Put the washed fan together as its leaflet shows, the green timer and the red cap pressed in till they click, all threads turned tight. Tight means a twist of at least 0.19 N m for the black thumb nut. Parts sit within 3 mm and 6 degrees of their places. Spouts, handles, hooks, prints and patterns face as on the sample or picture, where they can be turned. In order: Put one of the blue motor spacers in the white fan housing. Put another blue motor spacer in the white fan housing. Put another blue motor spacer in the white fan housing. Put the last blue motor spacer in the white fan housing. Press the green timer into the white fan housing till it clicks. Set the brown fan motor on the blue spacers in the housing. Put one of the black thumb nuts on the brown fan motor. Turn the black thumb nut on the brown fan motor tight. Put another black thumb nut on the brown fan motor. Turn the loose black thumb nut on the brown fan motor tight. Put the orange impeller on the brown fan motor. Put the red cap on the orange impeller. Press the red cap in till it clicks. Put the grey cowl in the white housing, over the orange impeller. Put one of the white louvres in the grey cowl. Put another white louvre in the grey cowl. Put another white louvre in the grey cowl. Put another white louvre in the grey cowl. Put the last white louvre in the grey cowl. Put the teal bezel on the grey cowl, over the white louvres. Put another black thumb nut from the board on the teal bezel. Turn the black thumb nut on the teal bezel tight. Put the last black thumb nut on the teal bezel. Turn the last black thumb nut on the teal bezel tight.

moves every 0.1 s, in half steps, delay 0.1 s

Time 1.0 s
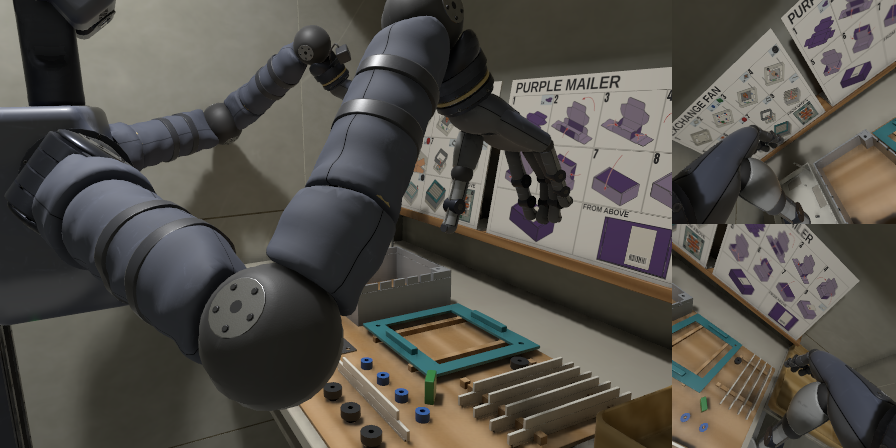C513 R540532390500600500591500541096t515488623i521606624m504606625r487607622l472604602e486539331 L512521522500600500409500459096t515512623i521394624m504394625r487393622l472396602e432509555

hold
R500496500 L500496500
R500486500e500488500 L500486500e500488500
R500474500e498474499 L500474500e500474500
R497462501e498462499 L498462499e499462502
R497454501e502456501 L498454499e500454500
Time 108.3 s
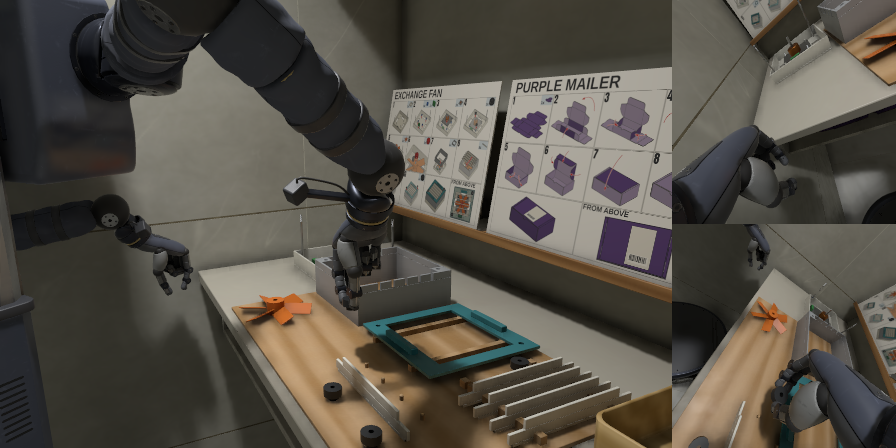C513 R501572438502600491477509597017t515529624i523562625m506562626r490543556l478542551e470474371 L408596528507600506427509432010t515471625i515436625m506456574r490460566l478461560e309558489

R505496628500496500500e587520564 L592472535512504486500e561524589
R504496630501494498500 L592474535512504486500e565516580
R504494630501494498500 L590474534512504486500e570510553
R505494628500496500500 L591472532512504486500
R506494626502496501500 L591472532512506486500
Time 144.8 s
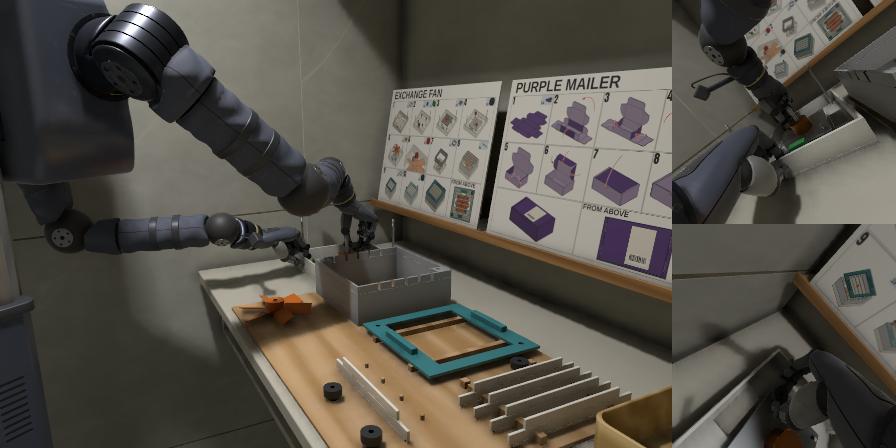C513 R507590569493600496583508555017t515530624i524563625m506562625r490541557l478541551e483537476 L474593550541586529431550448000t513449619i516438624m507455563r490457556l478458551e357561514

R503502504497586501500t500502500i500499500m500499500r501500500
R501502503498550499500t500499500i500502500m500501500
R501502503498500499500t501498500i500503500m500503500r500499500
R501502503497454501500t501497500i500505500m500504500
R504504502499418502500t501498500i500503500
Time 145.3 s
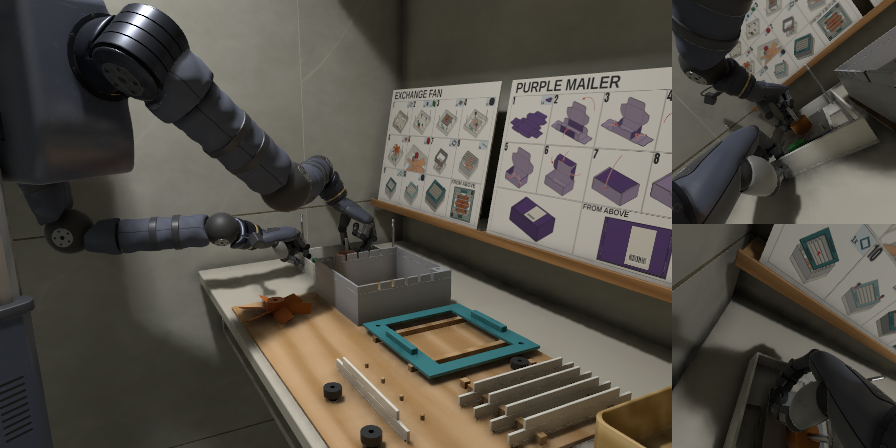C513 R507589569492600499598508516022t514528625i524565625m506565625r491541557l478541551e474537486 L474593550541586529431550448000t513449619i516438624m507455563r490457556l478458551e357561514

R504504502499396502500m500502500
R502504501499390502500m500501500r500500502l500499501e553486444
R501502503499394502500m500501500r500498503l500499504
R502502501502402501500r500499506l500499503
R502504501502410501500r500500504l501499506
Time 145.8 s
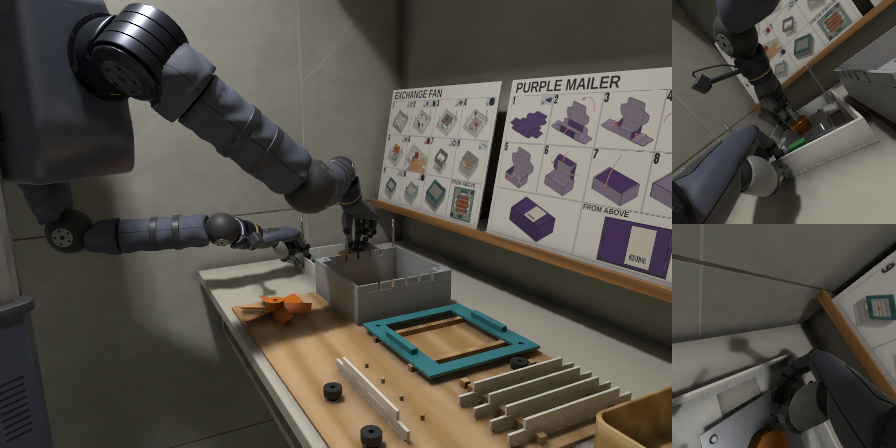C513 R507589569497600491544509590026t515526625i524568625m506567626r491540559l478540553e486535473 L474593550541586529431550448000t513449619i516438624m507455563r490457556l478458551e357561514

R504504502499414502500r500500503e522466513
R504502504499414502500r500500502
R505502503501414503500t500502500m500499500r499500504l500499502
R501504503501422503500t500506500i500496500m500494500
R501504503500436500500
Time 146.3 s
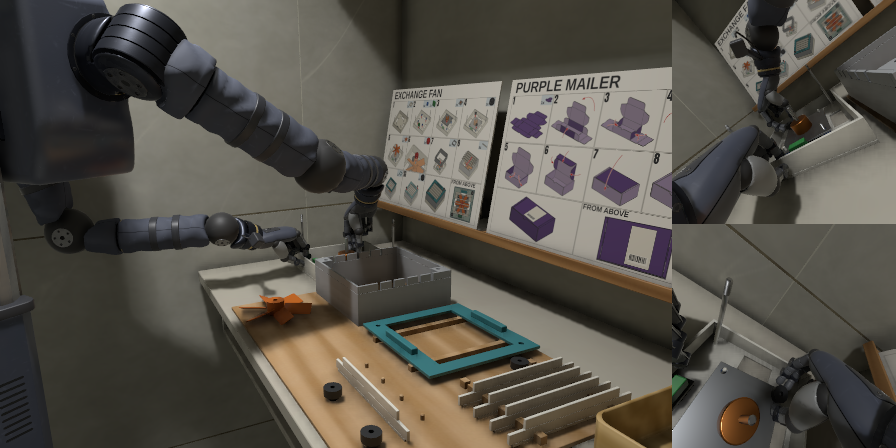C513 R507589569503600492464509593025t515527625i524568625m506567626r490539565l479539559e490527478 L474593550541586529431550448000t513449619i516438624m507455563r490457556l478458551e357561514

R502504501500472500500t500505500i500496500m500494500
R504502502500518500500t500500499i500495500m500500499
R504504502500554500500t500500499m500500499
R504504500500576500500t500505499i499500500m500497499
R504504500500584500500t501510498i499499499m500494499r500501499l500501499
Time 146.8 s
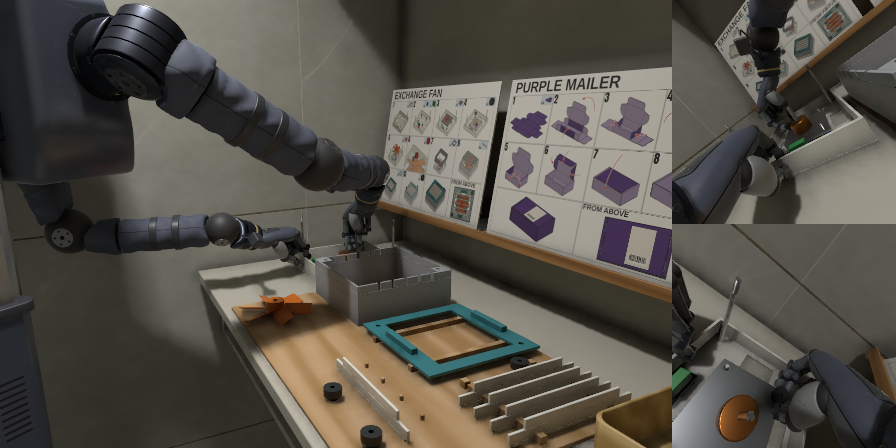C513 R507590569503600492471509595020t515528624i524563626m506564625r490540566l479539559e489527480 L474593550541586529431550448000t513449619i516438624m507455563r490457556l478458551e357561514

R504504502500586500500t501514497i499497498m500492498r500500497l501500497
R504504502499586502500t501514496i499494498m500492497e487526482
R504504502499588502500t501514496i499493498m499491496r500500497l501501497
R503504504500596500500t501512497i499494499m499492497r500500497l501501497
R503504504500604500500t502514496i499494498
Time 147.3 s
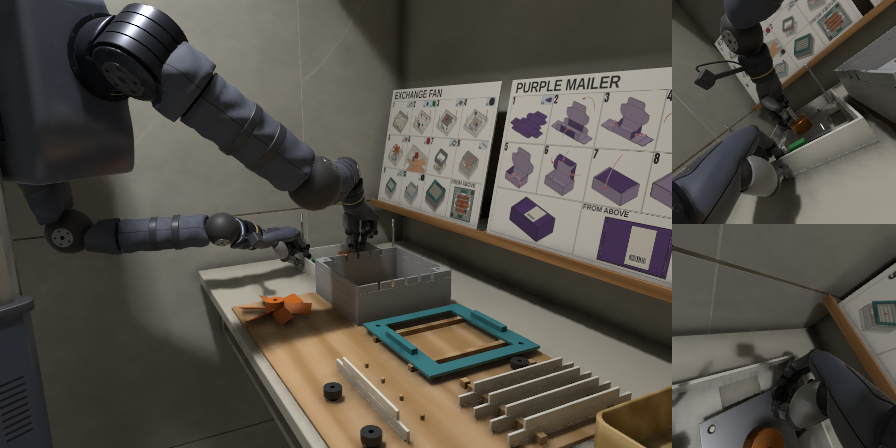C513 R507590569495600492551509586017t515531624i524563625m506563626r490540563l479540556e488534472 L474593550541586529431550448000t513449619i516438624m507455563r490457556l478458551e357561514

R504504502500612500500m500492497r500500497l500500498
R504504502498612499500t502511497i499496499m500494498
R504502502498590499500t500504499i500499500m500498499r500501500l500500501
R504502502498560499500t500499500i500501500m500501500r500500502
R503502504497510501500t500498500i500502500m500502500
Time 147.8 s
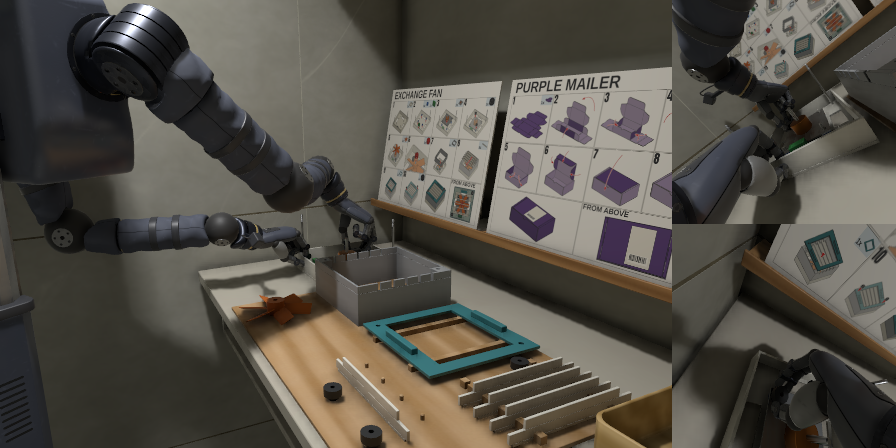C513 R507590569492600500599508511018t514530625i524563625m506563626r490540560l479540554e475537485 L474593550541586529431550448000t513449619i516438624m507455563r490457556l478458551e357561514

R503502504499462502500t500497500i500504500m500503500e522502473
R504502502500422500500t500496500i500504500m500504500
R502504501500398500500t500497500i500502500
R502504501499390502500
R501502503499392502500r500500501l500500501
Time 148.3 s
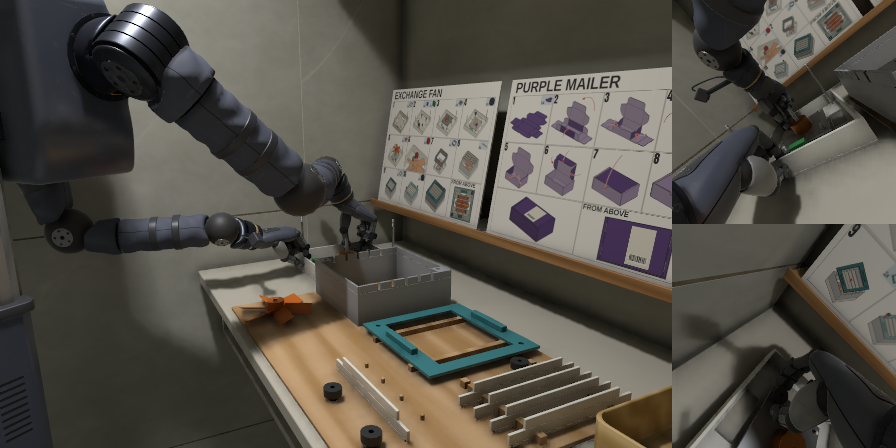C513 R507590569493600494577509563027t514525625i524567625m506568626r490540562l479540555e481537478 L474593550541586529431550448000t513449619i516438624m507455563r490457556l478458551e357561514

R503500504502400501500r500500502l500500502e542472474
R503502504502408501500i500501500l500499503
R504504502501414503500t501500499r500500502e525466508
R504504502501416503500m500499499r500500502l500500502
R504502502500416500500t501501500
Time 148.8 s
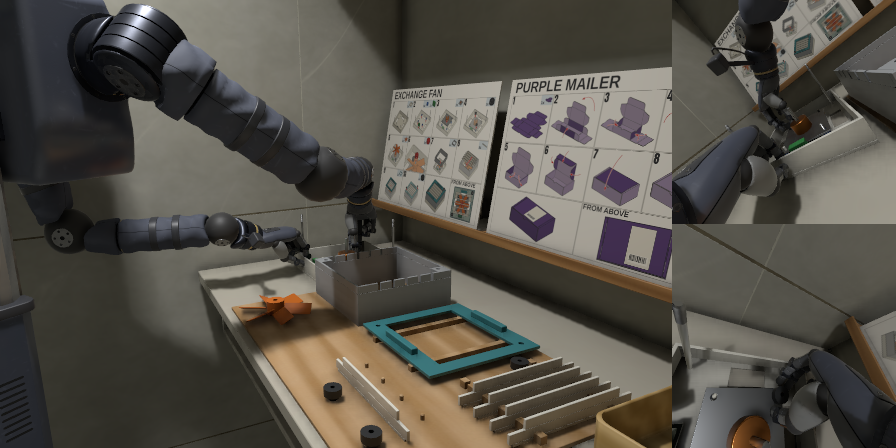C513 R507590569500600491499509600028t514525624i524568625m506568626r490540564l478539558e491530473 L474593550541586529431550448000t513449619i516438624m507455563r490457556l478458551e357561514

R501502503500422500500t500504500i500496500m501494499r500501502
R503502504502432501500m501495500l501500501
R503502504502458501500t500504500i500496500m500496500
R504504502500504500500t500499500i500495500m500495500
R502504501497546501500m500501500
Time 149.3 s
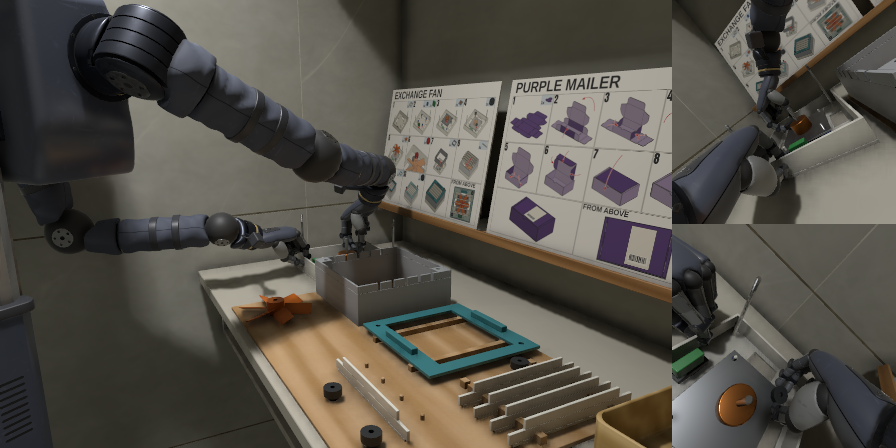C513 R507589570505600493447508585021t515528624i524564625m506563625r490541566l479539560e488523485 L474593550541586529431550448000t513449619i516438624m507455563r490457556l478458551e357561514

R502504501499570502500t500501500i499500500m500501500e501542445
R504504500500582500500t501507499i499500500m500498499r500500499l500500499
R506504501500586500500t501511498i499497499m499494498r500500497l500500497
R504504500500588500500t501513496i499494498m499492497
R504504502500592500500t501510497m500494498r500500497
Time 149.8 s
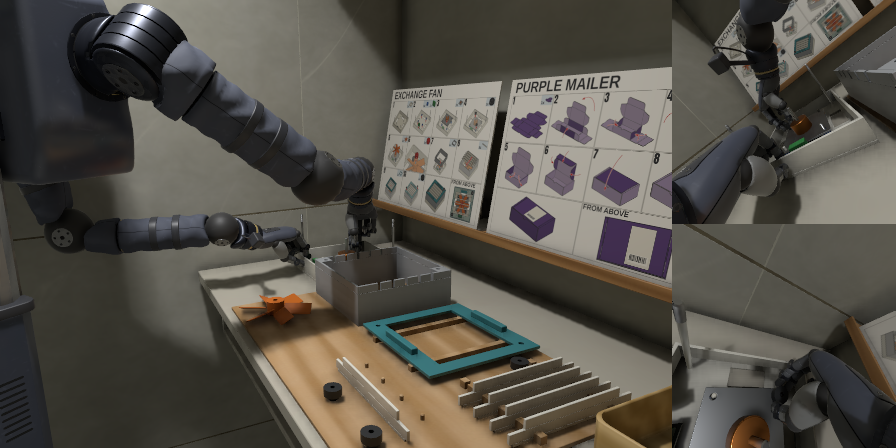C513 R507590569498600491514509599018t515530624i524563626m506563625r490540565l479539558e489532473 L474593550541586529431550448000t513449619i516438624m507455563r490457556l478458551e357561514

R504504502500598500500t501511497i499493498m500493498r500500497l501500498
R504502502500602500500t501509498i499494498m500494498r500500497l501501498
R504502502498608499500t501511497r500500497l501501498
R504504502497614501500t501509498l500500498
R504502502498596499500t500504499i499498499m500498499r499500500l500499500
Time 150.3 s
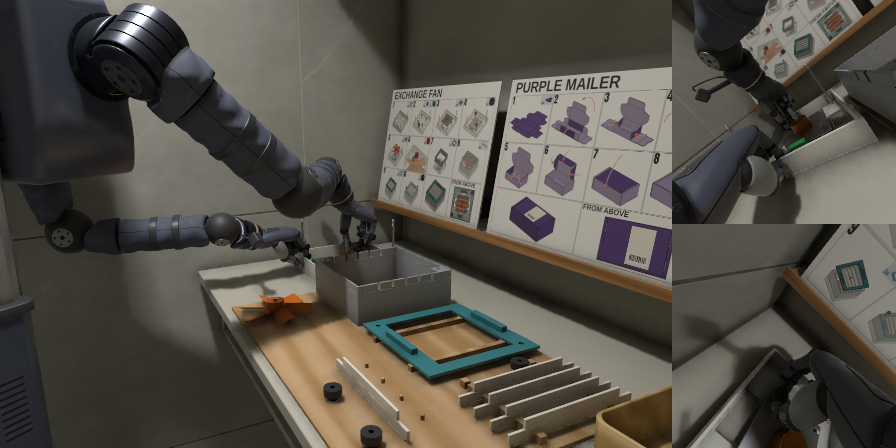C513 R507590569492600497589509544017t515530624i524562625m506563625r490540561l479540555e480538478 L474593550541586529431550448000t513449619i516438624m507455563r490457556l478458551e357561514

R502502501498568499500t500499500i500501500m500501500r500500501l500499501
R501502503500520500500t500499500i500503500m500502500r500500502
R503502504500472500500t501497500i500503500m500503500
R504502502499430502500i500503500m500503500
R502502501499400502500
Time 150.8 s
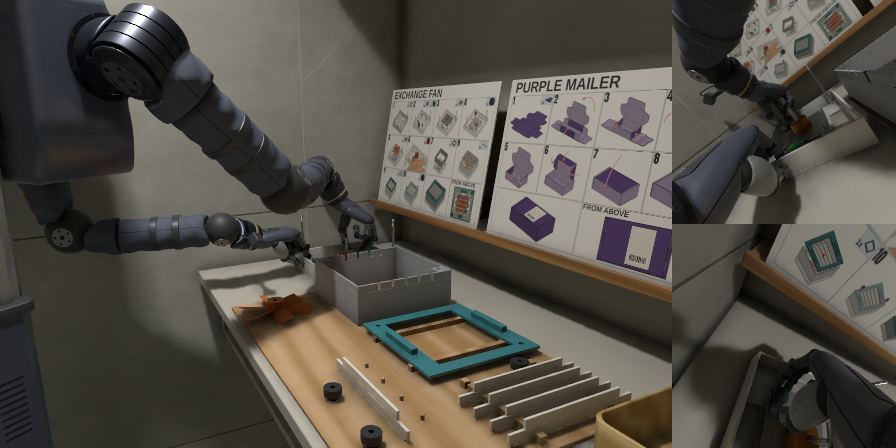C513 R507590570492600498597508524023t515527624i524565625m506566625r490540562l479539555e474538485 L474593550541586529431550448000t513449619i516438624m507455563r490457556l478458551e357561514

R502502501500390500500i500502500m500502500r500500501l500500501
R501502503500390500500r500500502l500500502e552480454
R501504503500398500500l500500503
R504504502501406503500r500500502l500500502
R503502504501412503500t500503500i500498500m500496500r500500502l500500502e526466506
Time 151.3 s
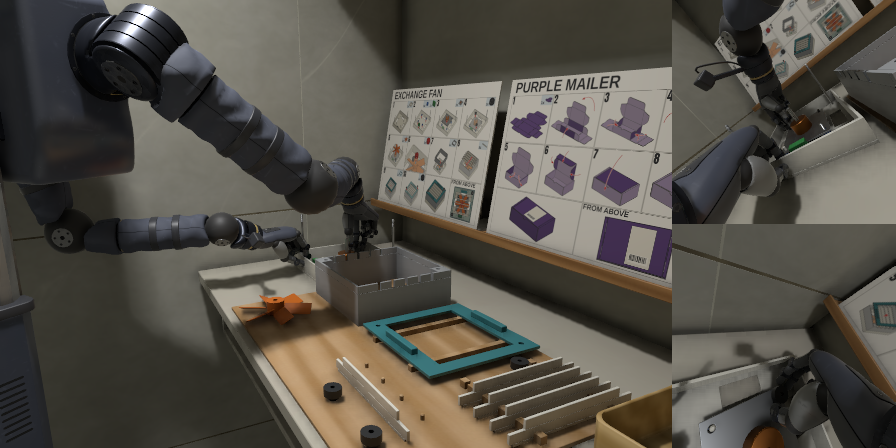C513 R507590569498600491534509594026t515526624i524568625m506568625r490540564l479539558e486535472 L474593550541586529431550448000t513449619i516438624m507455563r490457556l478458551e357561514

R503502504502426501500t500504500i500496500m500495500
R503502504502444501500m500495500
R502502501501486503500t500504500i500496500m500495500
R504502502500530500500t500499500i499496500m500499500
R504504502500564500500t500504499i499499500m500498499
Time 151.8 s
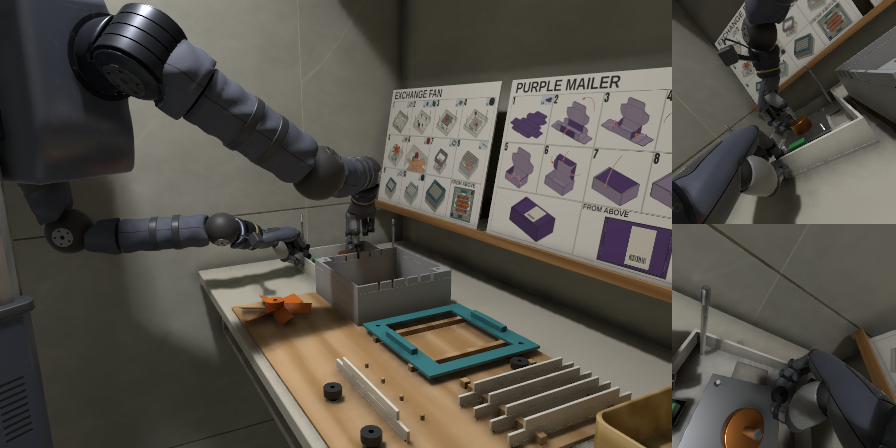C513 R507590569501600491493509599019t515529624i524564625m506563626r490540566l479539559e490530475 L474593550541586529431550448000t513449619i516438624m507455563r490457556l478458551e357561514

R504504502499582502500t501509498i499497499m500496498r500501498l500500498
R504504502499590502500t502511498r500500497l501500497
R501504503500598500500t502510498i499496499m500495498
R503504504500606500500t502511497i499495499r500500497l501501497
R503504504500612500500i499495498m500494497r500500497
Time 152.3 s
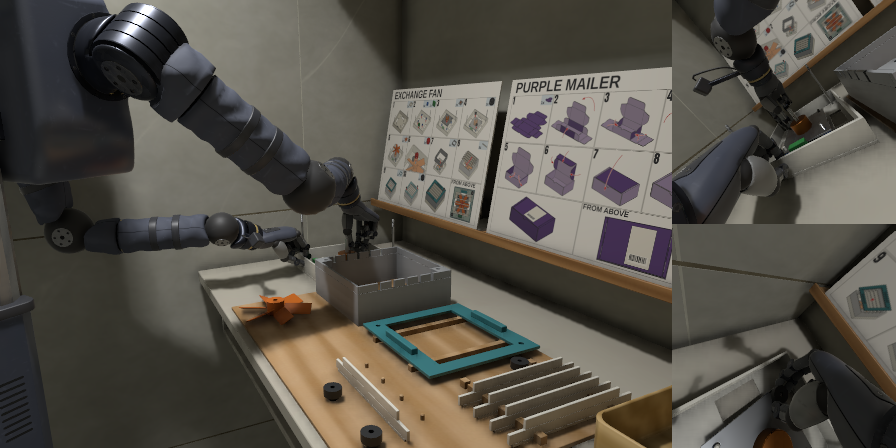C513 R507590569494600494568509573018t514530624i524564625m506563625r491540563l479539557e485536473 L474593550541586529431550448000t513449619i516438624m507455563r490457556l478458551e357561514

R503504504498610499500l500500498
R503502504498588499500t503512496m500495498r500500497l500500498
R501502503498560499500l500500498
R501502503498532499500
Rr499501498l500501498
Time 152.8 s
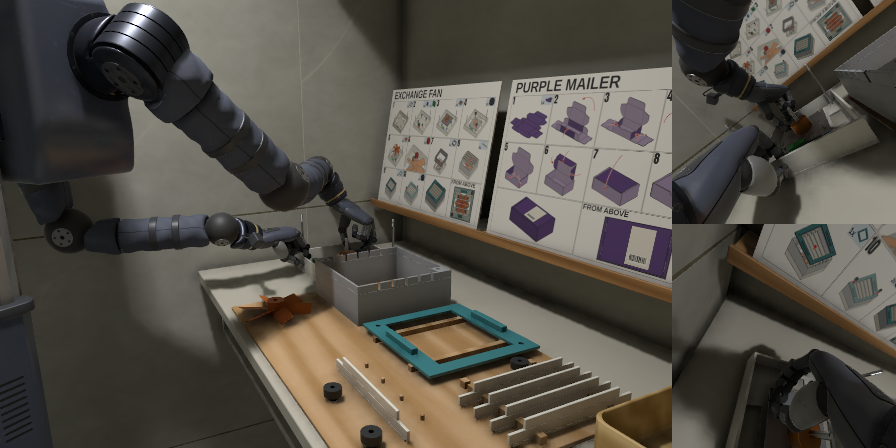C513 R507590569492600500600508503017t514530624i524564625m506562625r491540559l479540553e473537488 L474593550541586529431550448000t513449619i516438624m507455563r490457556l478458551e357561514

hold
hold
R503502504499492502500t502508498i500497499m500497499
R503500504499484502500t501502500i500499500m500499500
R503500504500474500500t500499500i500501500m500501500r500500501l500500501
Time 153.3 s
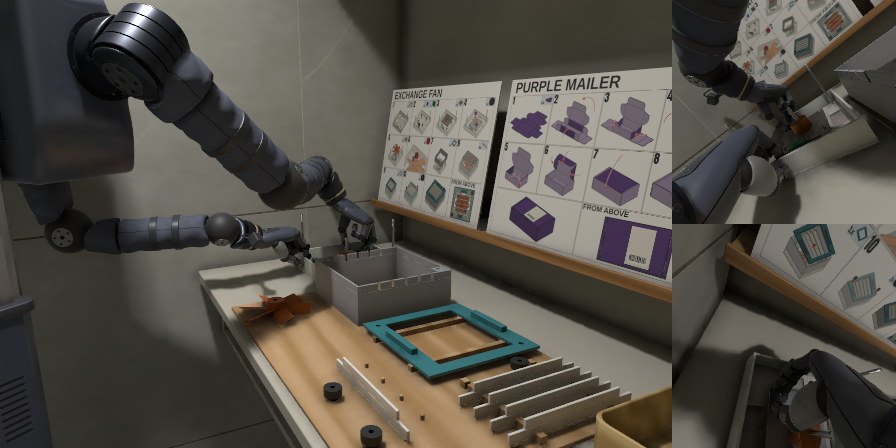C513 R507590569492600499600508505018t515530624i524564625m506562625r490541557l478541552e473536488 L474593550541586529431550448000t513449619i516438624m507455563r490457556l478458551e357561514

R502502505500460500500t499498500i500502500m500502500
R502502505499430502500t499498500i500503500m500503500
R503502504499400502500i500502500
R502504501499390502500i500499500e555490440
R503504499501394503500i500499500
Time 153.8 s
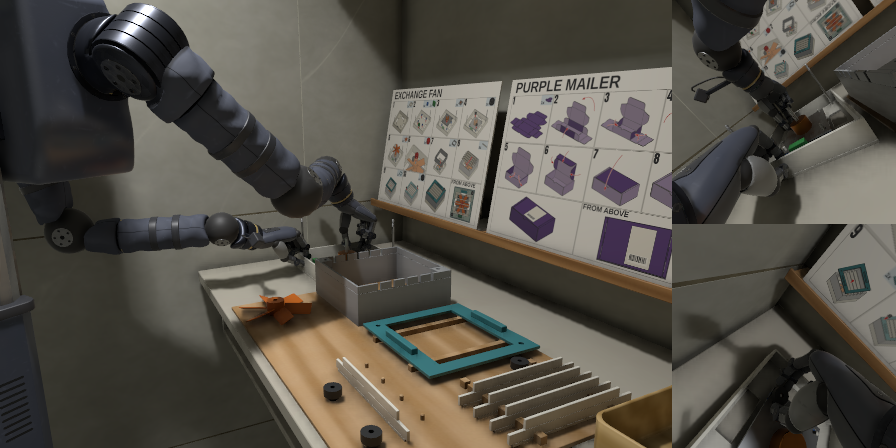C513 R507589570494600494577509564024t514527624i524567625m506566625r490541558l478541553e480538478 L474593550541586529431550448000t513449619i516438624m507455563r490457556l478458551e357561514

R504502502501402503500m500501500
R503504504502408501500i500501500m500502500r500500502l501499502
R502504501502416501500t501505500i500496500m500495500r500499508l501498507e523470507
R504504502500430500500m500495500
R505502503499450502500t501500500m500495500
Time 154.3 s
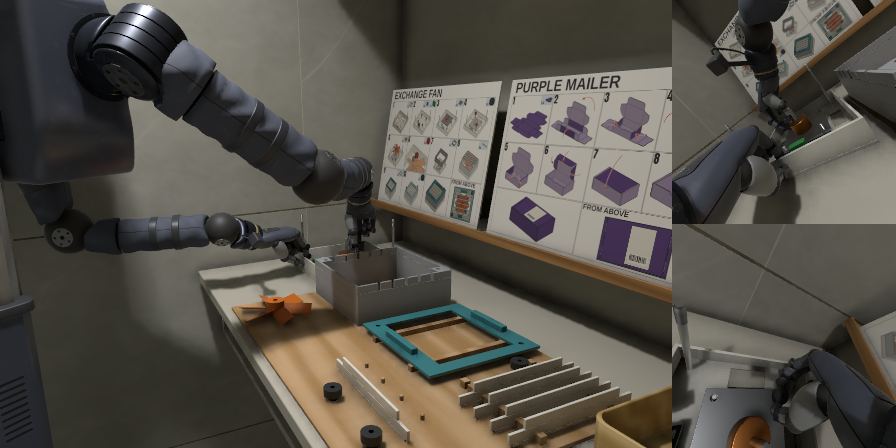C513 R507590569501600491501509600021t515528624i524565625m506565626r490540563l479539557e489531473 L474593550541586529431550448000t513449619i516438624m507455563r490457556l478458551e357561514

R502504501499494502500i500501500m500494500
R502504501500538500500t500505499i499498500m500498499
R503506499500568500500t500511497i499497499m500497498r500500498l500501498
R503506499499582502500t501516496i499494498m500495497r500500497l501500497
R502504501499590502500m499493497
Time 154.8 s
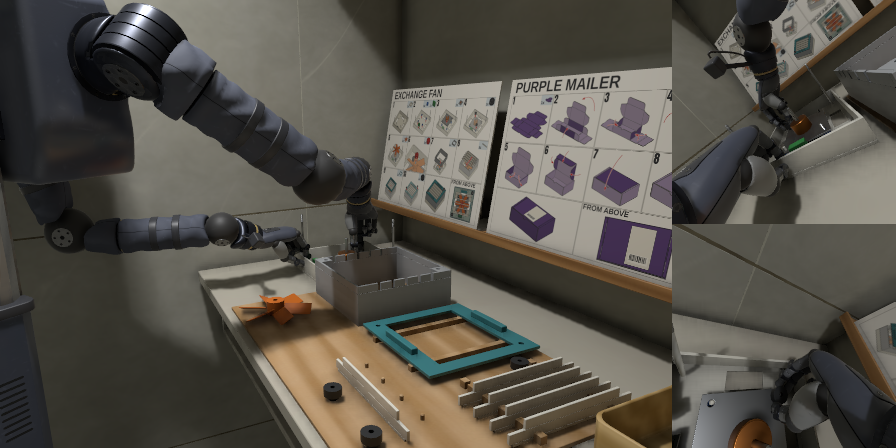C513 R507590569498600492522509597018t514529624i523563625m507562625r490540565l479539559e490531473 L474593550541586529431550448000t513449619i516438624m507455563r490457556l478458551e357561514

R501504503500598500500t503512497i499494498r500500497l501501497
R503504504500606500500r500500497l501500497
R503504504498612499500m500493497
R501504503498608499500t502508498i500496499m500496498l500500499
R501504503498586499500t500502500i500499500m500499500r500500501l500500501
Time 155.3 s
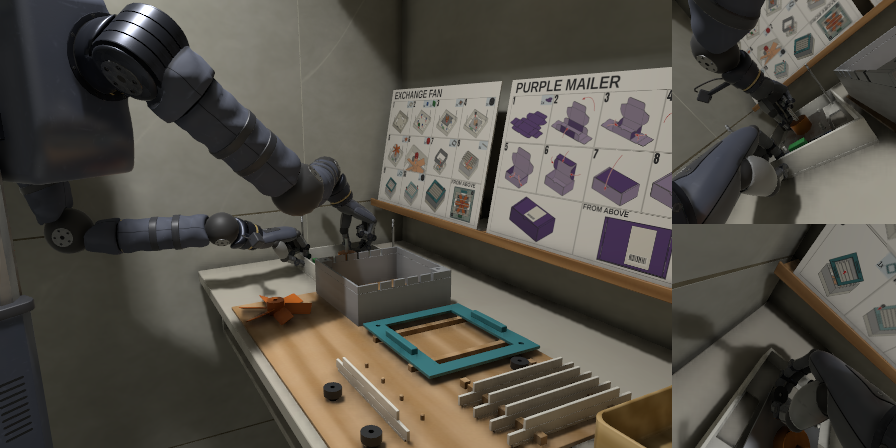C513 R507590569492600497593509537017t514530624i523563625m506562625r490540561l479539554e480537479 L474593550541586529431550448000t513449619i516438624m507455563r490457556l478458551e357561514

R501502503498550499500t500499500i500501500m500502500
R503502504498500499500t500498500i500503500m500503500r500500502
R503502504499456502500t501498500i500504500m500503500
R504502502499418502500i500503500
R502502501500394500500t500499500i500501500e553498435
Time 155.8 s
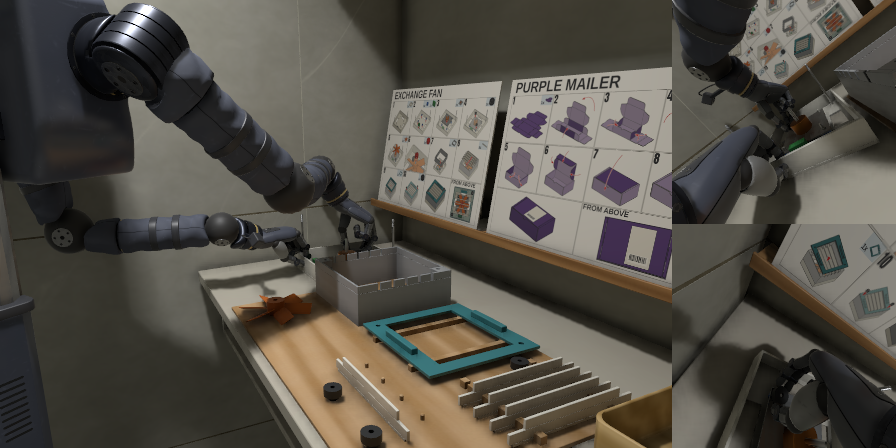C513 R507590570491600497595509530023t514527624i524566625m506565625r490540562l479539556e476537484 L474593550541586529431550448000t513449619i516438624m507455563r490457556l478458551e357561514

R502504501500390500500t500499500m500502500r500500501l500500501
R501502503500394500500m500502500r500500502l500500502
R503502504502402501500t501499500i500501500
R503502504501408503500r500500502l500500502e533468496
R504504502499418502500t501505500i500497500m500495500r500500502l500500502
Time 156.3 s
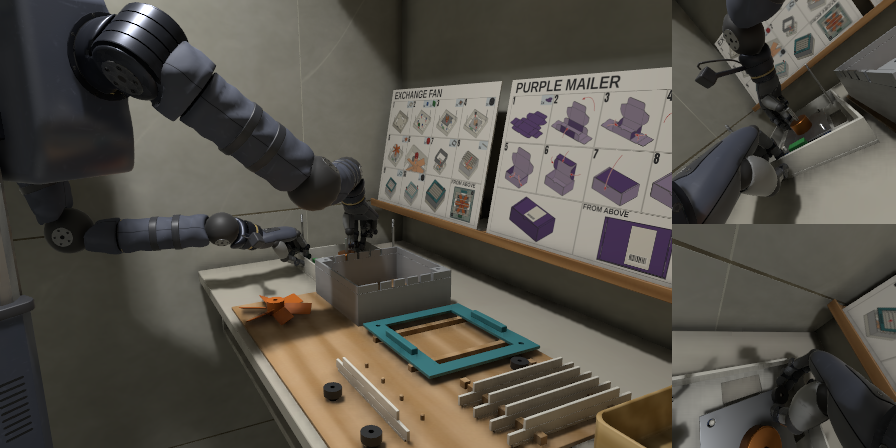C513 R507590569498600491528509596026t514526624i524567625m506567625r490540564l479539557e488534472 L474593550541586529431550448000t513449619i516438624m507455563r490457556l478458551e357561514

R505502503502432501500
R503502504502458501500m500495500
R503502504500504500500t500499500i500496501m500494500
R502502501499546502500m500499500
R502504501499570502500i500495500
